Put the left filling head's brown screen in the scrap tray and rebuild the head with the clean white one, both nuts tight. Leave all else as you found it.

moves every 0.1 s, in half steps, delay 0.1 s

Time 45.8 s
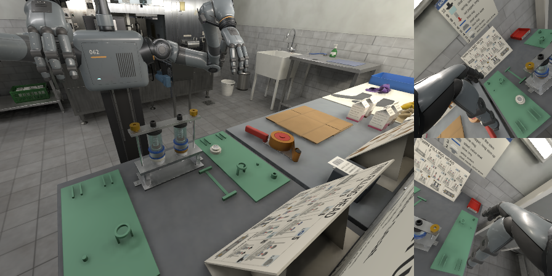C534 R420527363499600500541501409096t517487622i529606624m506607625r482607621e330518386 L523537436501600500459501591096t517513622i529394623m506393625r482393621e512551524

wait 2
Lr501511502
Lr504542495
Lr505564468
Lr504554450
Lr501527455
hold
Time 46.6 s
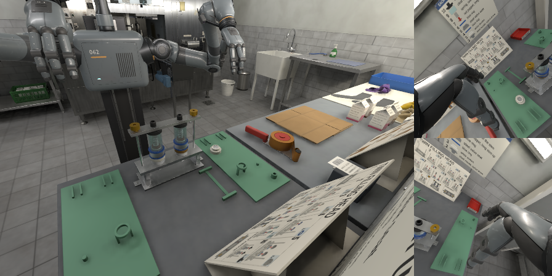C534 R420527363499600500541501409096t517487622i529606624m506607625r482607621e330518386 L523537436501600500459501591096t517513622i529394623m506393625r487455595e512551524

Lr500501492
Lr500500495
Lr500499496
Rr501490501 Lr500499497
Rr504458495
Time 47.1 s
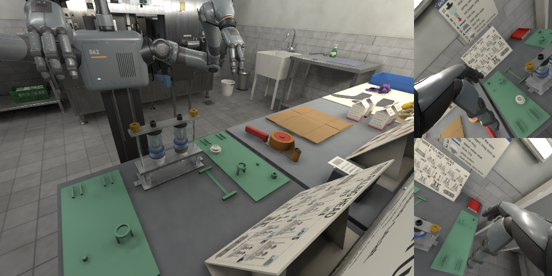C534 R420527363499600500541501409096t517487622i529606624m506607625r482607621e330518386 L523537436501600500459501591096t517513622i529394623m506393625r487460568e512551524

Rr505436468
Rr504446448
Rr501473452
hold
hold
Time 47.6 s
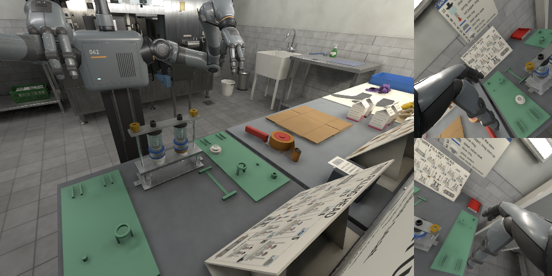C534 R420527363499600500541501409096t517487622i529606624m506607625r487540576e330518386 L523537436501600500459501591096t517513622i529394623m506393625r487460567e512551524

R498500502500502500500r500501497 Lm500501500
R493502507500508500500t500506502i499494501m500494500 Lt500494502i499506501m500506500
R483504515500520500500t500511502i499489501m500488500 Lt500489502i499511501m500512500
R466510531500538500500t500512502i499489501m500488500e480470511 Lt500488502i499511501m500512500
R450516544500556500500t500512500i499488500m500488500e468444521 Lt500488500i499512500m500512500
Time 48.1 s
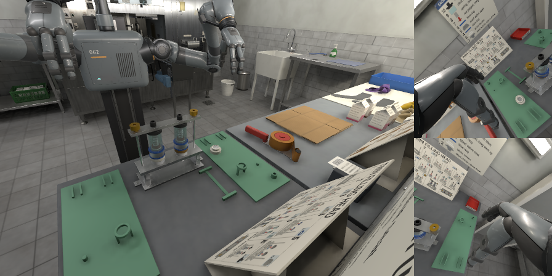C534 R418528364500600501534501406093t517492623i528600625m506602625r487541567e329517386 L523537436501600500459501591092t517508623i528400625m506399625r487460567e512551524

R435520560500574500500t500510500i499488500m500488500e469432527 Lt500490500i499512500m500512500
R425522568500584500500t500509500i499489500m500488500e478428531 Lt500491499i499511500m500512500
R423524570500588500500t500511500i499489500m500488500e481412541 Lt500489500i499511500m500512500
R423524568502590502500t500511500i500495500m500490500e484396556 Lt500488500i500505500m500507500
R421524567502592502500t500509500i500495500m500495500e489398565 Lt500496500i500505500m500505500
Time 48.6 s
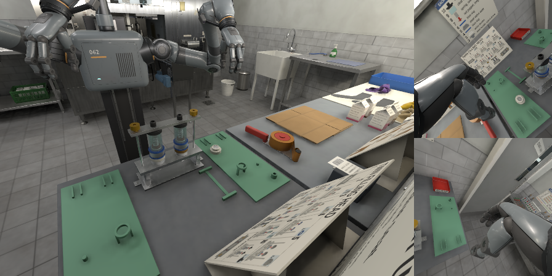C534 R401533380501600500468500405058t517508624i527582625m506583625r487541567e322499394 L523537436501600500458501591058t517492624i527417625m506417625r487460567e512551524

R421522567502596500500t500500499e491414565 Lt500497500i500504500m500504500
R428520561502598500500t501514498i499489499m500492498r500500498e499436553 Lt500498500
R438518550502602500500t500502500i500498500m500498500r500499500e504448545 Lt500497500
R455514537502602500500t501513498i500493499m500493498r500500499e511452543 Lt500493499i500504499m500504499r500500499
R471510525502600500500t499496500i500503500m500503501r500500501e510472526 Lt500499500i500501500m500500499r500500499
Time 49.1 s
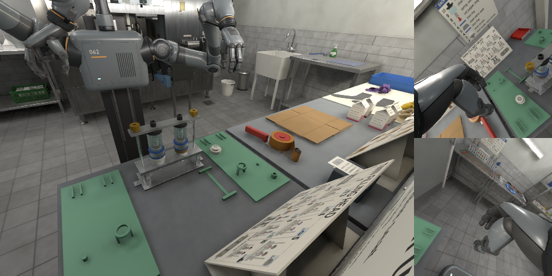C534 R382539397501600500406501466035t518522623i526573624m506573624r487541566e320479410 L523537436501600500458501591044t517484624i526424625m506424625r487460567e512551524

R485506516502602500500t499496500e505494505 Lt500499500m500499500r500500499
R493502505502602500500e496514487 Li500498500r500500501
R498500500502600500500 Lt500501500i500499500r500500501
R498502498500600498500
R502502500500600498500
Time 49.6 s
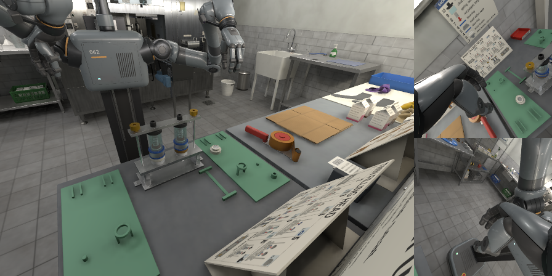C534 R378540401500600500417500556041t517518623i526575624m506576625r487541567e320477411 L523537436501600500459501591042t517482624i526424625m506424624r487460567e512551524

R505500505500600498500e449542491
R511498506500600500500e440552494
R513500506500600500500e438550503
R521500510500600498500e437548513
R526500515500600498500
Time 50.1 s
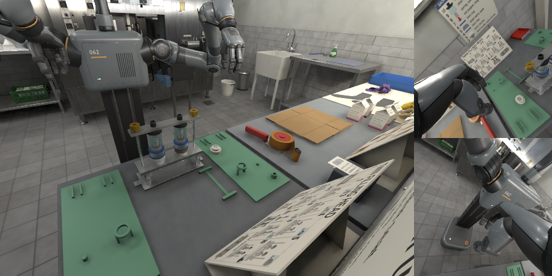C534 R380540402499600500496500600042t517518623i526575624m506576625r487541567e306488411 L523537436501600500459501591042t517483624i526424625m506424624r487460567e512551524

R529500517500602498500
R532498516498602498500
R532500516498600498500
R532500516498596498500
R528500513498584498500
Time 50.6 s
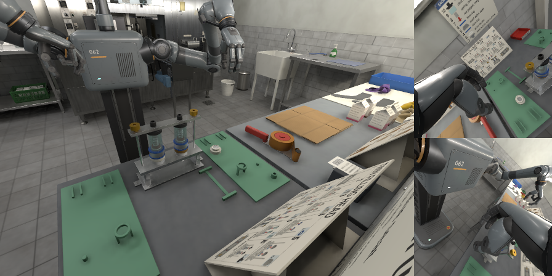C534 R388540406499600500579500562042t517518623i526575624m506576625r487541567e291498419 L523537436501600500459501591042t517483624i526424625m506424624r487460567e512551524

R523500510498570498500
R517500509498550498500
R511500506500530500500
R504498503500514500500
R500500500
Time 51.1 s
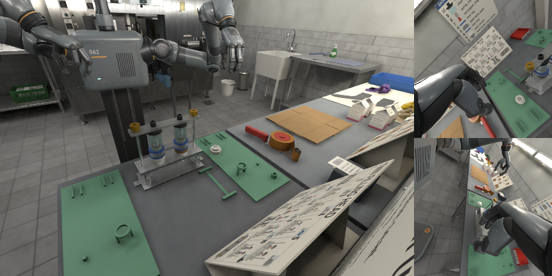C534 R393540408500600500600500510042t517518623i526575624m506576625r487541567e286503424 L523537436501600500459501591042t517483624i526424625m506424624r487460567e512551524

hold
hold
hold
hold
L500498498498498500500
L501498494498494500500
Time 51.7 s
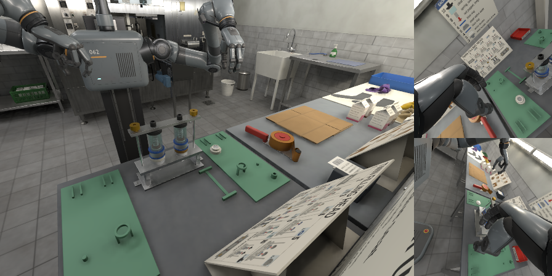C534 R393540408500600500600500508042t517518623i526575624m506576625r487541567e286503424 L523537436501600499458501591042t517483624i526424625m506424624r487460567e512551524

L504498490496490497500
L504496487494486497500
L505496483494484497500
L506494479490482496500
L506492477489478496500
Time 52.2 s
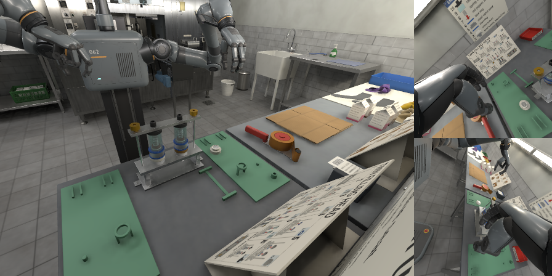C534 R393540408500600500600500508042t517518623i526575624m506576625r487541567e286503424 L524536432503600495448506585042t517483624i526424625m506424624r487460567e512550524

L506488475487476496500
L507486471483476495500
L507486469479474492500
L506484467477474492500
L504480464473474491500
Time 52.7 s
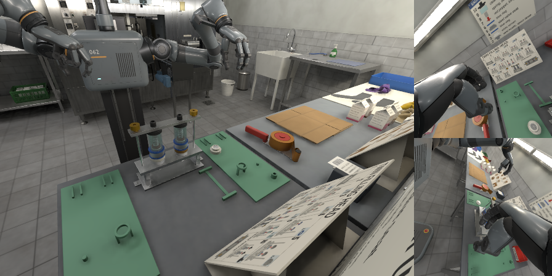C534 R393540408500600500600500508042t517518623i526575624m506576625r487541567e286503424 L526533424511598481431521569042t517483624i526424625m506424624r487460567e513547523

L501476462469474491500
L497472461465476492500e503480494
L491470460463480491500e502474498
L485468459459484491500e503476496
L479466460455488490500e502480498
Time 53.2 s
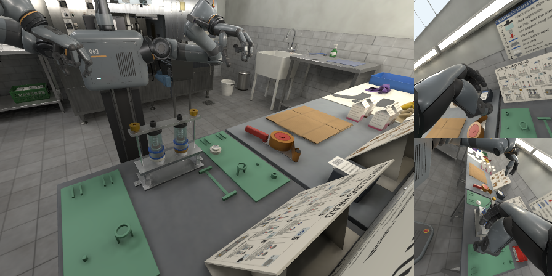C534 R393540408500600500600500508042t517518623i526575624m506576625r487541567e286503424 L526525412524587456421544543042t517483624i526424625m506424624r487460567e514542521

L470466460453492492500e502478498
Re500500500 L460466461453498492500e502478498
L450466463450506493500e502480498
L437470465450512495500e502476500
L426476469451518500500e502476500
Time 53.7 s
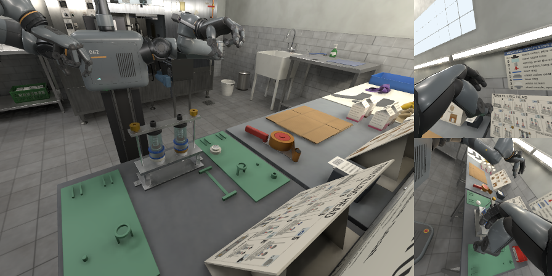C534 R393540408500600500600500508042t517518623i526575624m506576625r487541567e286503424 L515515401530558424424562518042t517483624i526424625m506424624r487460567e515535521

L417482473453526502500e500476502
L406492480457534503500e499478506
L389504485463544504500e497472506
L368516487476556496500e497476504
L352530484497566471500e498482500
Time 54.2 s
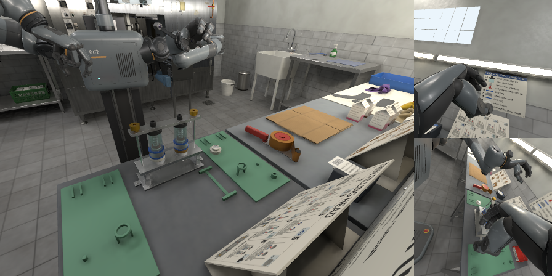C534 R393540408500600500600500508042t517518623i526575624m506576625r487541567e286503424 L488512395502525403427567516042t517483624i526424625m506424624r487460567e514529521

R500500500 L357540481517562438500e501490492
L381540483521550412500e503498484
L402536489515544401500e505506483
L418534496508542398500e505506481
L426532503500542396500e506506479
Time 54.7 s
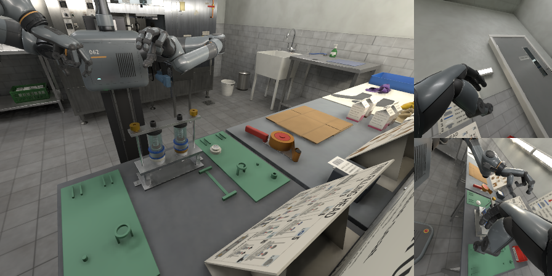C534 R394540408500600500600500508042t517518623i526575624m506576625r487541567e286503424 L455523392480546413499588547042t517483624i526424625m506424624r487460567e515527518

L434534509492544395500e504506474
L441534512486546396500e506508475
L448536517479550397500e505508472
L453534522474554402500e505504472
L461536524470556405500e503502470
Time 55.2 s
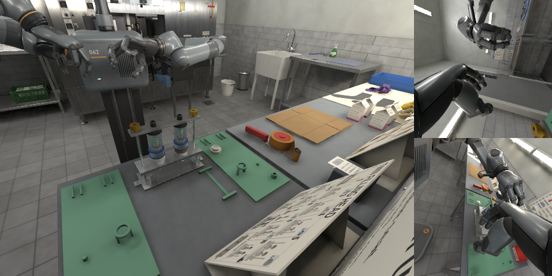C534 R393540408500600500600500508042t517518623i526575624m506576625r487541567e286503424 L439533396492547412586547517042t517483624i526424625m506424624r487460567e516529511

L463532526465562409500e502500466
L460526532461568408500e501488462
L458520533459570412500e501476460
L455516535458570417500e497466457
L460512534459568424500e495460459
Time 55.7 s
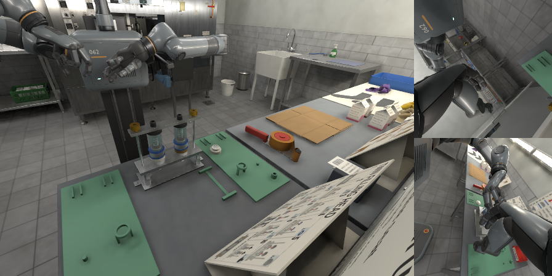C534 R394540408500600500600500508042t517518623i526575624m506576625r487541567e286503424 L427540404469528409583462460042t517483624i526424625m506424624r487460567e517526502

L468510533462566426500e495458461
L476512532463564431500e488454463
L484514532467564433500e487452469
L493514531473564434500e487452471
L501514531477562437500e484454475
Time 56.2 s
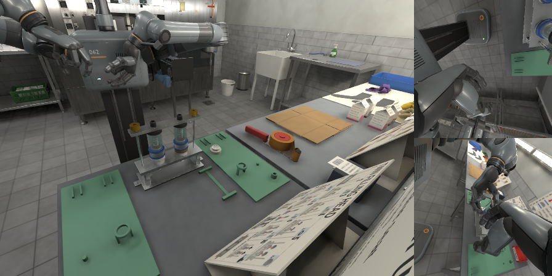C534 R394540408500600500600500508042t517518623i526575624m506576625r487541567e286503424 L419544413436531430509412453042t517483624i526424625m506424624r487460567e515515493

L507512528480560438500e483452479
L514510525484558440500e481450482
L521508522486554443500e480450488
L527506521490552443500e479452492
L531502522495548446500e479456494
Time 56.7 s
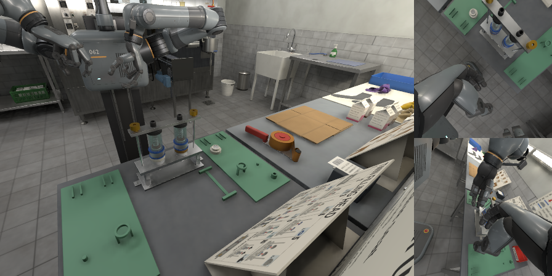C534 R393540408500600500600500508042t517518623i526575624m506576625r487541567e286503424 L423548421431560460441421483042t517483624i526424625m506424624r487460567e510502489

L531498520499544449500e478458496
L534494516500540451500e478460498
L534492516502534454500e480462500
L534490514504532456500e479462502
L534488514505528460500e481466507
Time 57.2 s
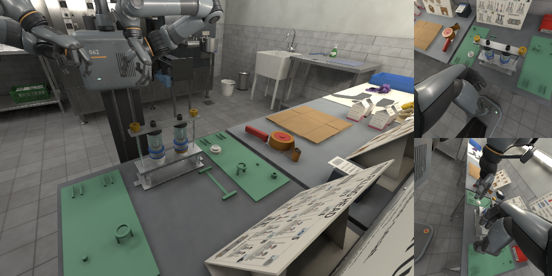C534 R393540408500600500600500508042t517518623i526575624m506576625r487541567e286503424 L433548427454587482411456513042t517483624i526424625m506424624r487460567e505491489

L534486514507524463500e483472507
L532484514506522467500e483476507
L529484511507518471500e484476507
L525484510507514473500e485478505
L521484510506512475500e485480505
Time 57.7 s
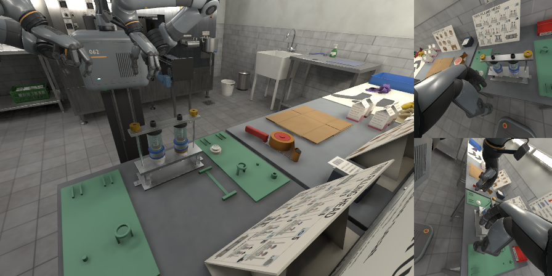C534 R394540408500600500600500508042t517518623i526575624m506576625r487541567e286503424 L443544430481598494406484530042t517483624i526424625m506424624r487460567e500483491

L519486509506510479500e487484506
L517488507505508483500e491488505
L513490506504506487500e493490505
L510492504504504490500e493492503
L506494503503502494500
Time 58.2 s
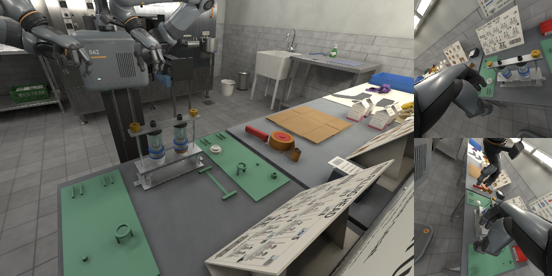C534 R394540408500600500600500508042t517518623i526575624m506576625r487541567e286503424 L448541433498600499407498537042t517483624i526424625m506424624r487460567e497479493

L502498502501502496500
hold
L500500500500500500500
hold
hold
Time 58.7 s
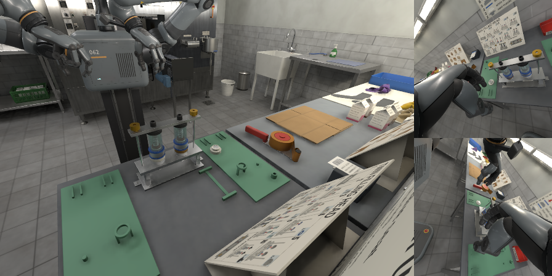C534 R393540408500600500600500508042t517518623i526575624m506576625r487541567e286503424 L448540433500600500408500538042t517483624i526424625m506424624r487460567e496479493

B500500503
B502500515
B505500533
R504500499 L504500501 B507500551
B508500562
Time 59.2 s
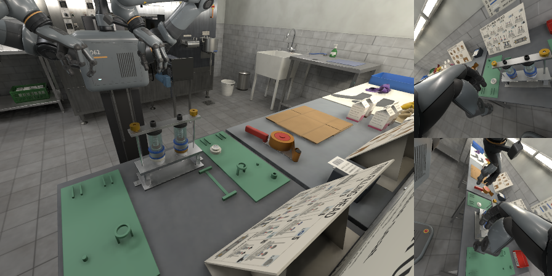C534 R399540408500600500599500514042t517518623i526575624m506576625r487541567e289503419 L452540436500600500405500533042t517483624i526424625m506424624r487460567e497479496

R506500501 B509501567
L502500502 B509501567
B509501561
B507500550
B505500535
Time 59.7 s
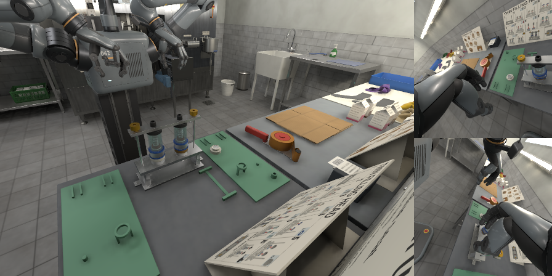C534 R424540410500600500593500537042t517518623i526575624m506576625r487541567e314503395 L469540450500600500400500509042t517483624i526424625m506424624r487460567e497479519

R498500500 B502500517
L496498499 B506500504
R494500499 B518500498
B533500498
B546500499
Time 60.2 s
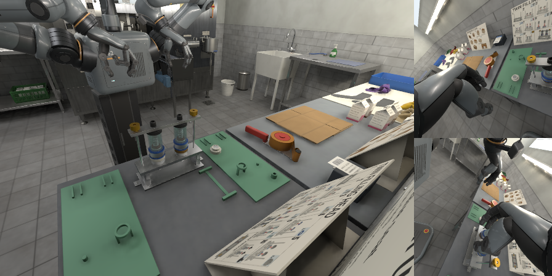C534 R430540408501600499591500541042t517518623i526575624m506576625r487541567e323503387 L473539450501600499400501505042t517483624i526424625m506424624r487460567e498479523

B555500500
B557500501
B555500501
B546500501
L493498505 B534500501
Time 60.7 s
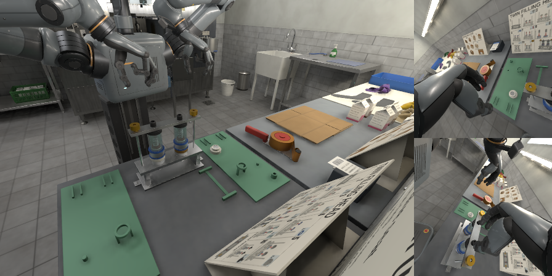C534 R452541386500600500591500541042t517518623i526575624m506576625r487541567e342503367 L495540428500600500400500505042t517483624i526424625m506424624r487460567e517479503

B519500500
R495496507 B507500495
B502500481
B503500462
R496500499 B506500447
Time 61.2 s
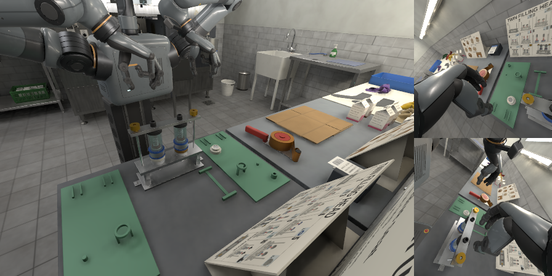C534 R454540381500600500592500538042t517518623i526575624m506576625r487541567e348503361 L498540421500600500400500508042t517483624i526424625m506424624r487460567e525479494

L502502490 B507500445
R501502492 B507500455
B505500472
hold
R503498509 L503498509
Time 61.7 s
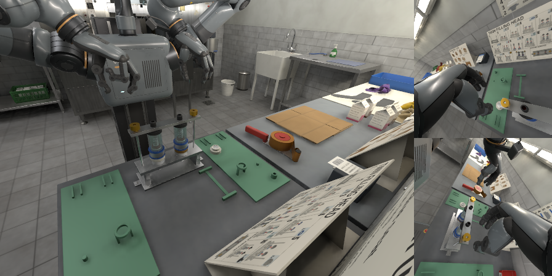C534 R442540372500600500597500523042t517518623i526575624m506576625r487541567e333503372 L492540405500600500403500523042t517483624i526424625m506424624r487460567e530479473

hold
hold
hold
hold
hold
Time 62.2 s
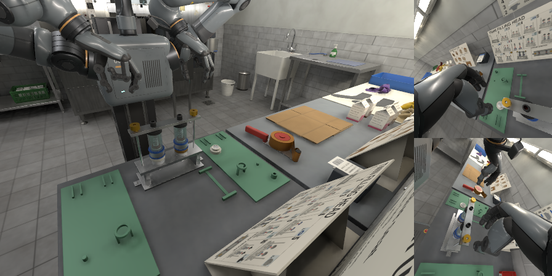C534 R443540373500600500597500524042t517518623i526575624m506576625r487541567e334503371 L493540406500600500403500523042t517483624i526424625m506424624r487460567e530479473

L500500502
hold
hold
R500504500 L500502500
R500514500e500514500 L500514500e500514500
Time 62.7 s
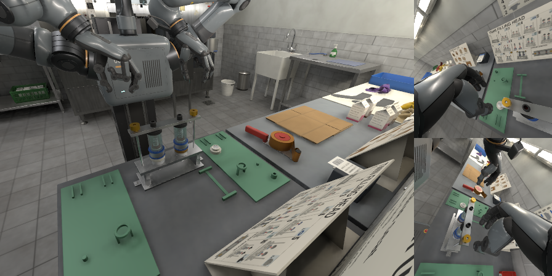C534 R443540373500600500597500524042t517518623i526575624m506576625r487541567e334503371 L493540406500600500403500523042t517483624i526424625m506424624r487460567e530479473

R500530500e500532500 L500532500e500532500
R500544500e500544500 L500544500e500544498
R500548500e500544500 L500546500e500544498
R500542500e500542500 L500540500e500540500
R500526500e500534500 L500528500e499534504
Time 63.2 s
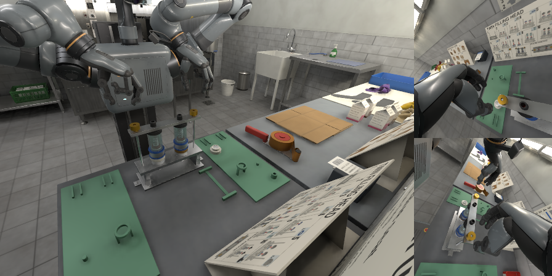C534 R443550373500600500597500524042t517518623i526575624m506576625r487541567e333511371 L492550406500600500403500523042t517483624i526424625m506424624r487460567e531487473

hold
hold
hold
hold
hold
R506510501 L499510496
